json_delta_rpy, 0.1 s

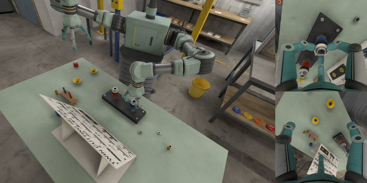R 346 -350 310, 0 0 -100, 0 100 0, 142, tips 0 -82 147, 71 41 147, -71 41 147. L 477 73 100, 0 0 -100, 75 66 -1, 34, tips 0 26 132, 21 -12 132, -21 -12 132. Base. Camera 955 161 685, -70 -11 -71, -29 95 13

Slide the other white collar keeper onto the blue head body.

{"left": {"position": {"x": 0.1, "y": -0.2, "z": -1.8}, "grip": 0.13}}
